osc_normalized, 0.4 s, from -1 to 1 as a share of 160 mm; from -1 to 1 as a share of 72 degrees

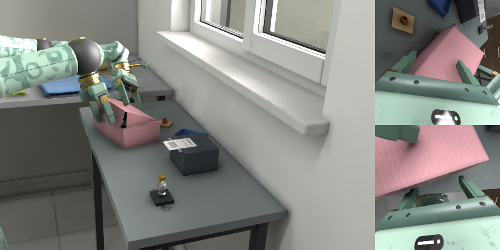R 502 87 835, 28 -23 -93, 21 -93 29, 100. L 615 167 848, 12 -67 -73, -60 -64 49, 100. Base. Camera 286 -1178 1345, 34 86 -38, 93 -36 4

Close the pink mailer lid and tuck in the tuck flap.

[-0.109, -0.010, 0.027, 0.039, 0.020, 0.006, -0.81, -0.011, 0.012, 0.022, -0.010, 0.027, 0.085, -0.81, 0.000, 0.000, 0.000]
